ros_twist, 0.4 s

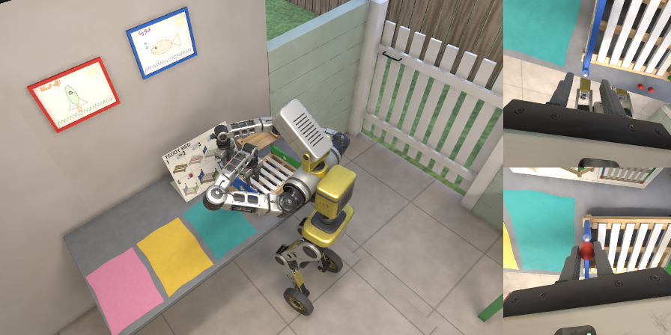R 496 110 259, 0 0 -100, 11 -99 0, 23. L 301 133 272, 0 0 -100, -12 -99 0, 45. Base. Camera -465 923 1606, 46 -48 -75, -77 -63 -7

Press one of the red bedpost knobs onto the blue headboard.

right_twist: {linear: {x: 0.000, y: 0.000, z: -0.042}, angular: {x: 0.00, y: 0.00, z: 0.00}}
right_gripper: {position: 0.000}
left_twist: {linear: {x: 0.000, y: 0.000, z: 0.000}, angular: {x: 0.00, y: 0.00, z: 0.00}}
left_gripper: {position: 0.045}
cmd_vel: {linear: {x: 0.000, y: 0.000}, angular: {z: 0.000}}
